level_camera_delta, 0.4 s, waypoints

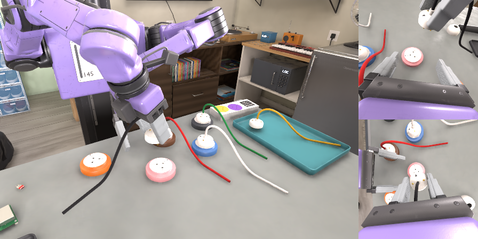R -43 264 414, 27 92 29, 74 0 -68, 43. L -71 334 482, 41 53 -74, -87 0 -49, 94. Camera 405, 2 49 87, 100 -3 0

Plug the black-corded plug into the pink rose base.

R508523506502510499490 L507523513499494498500
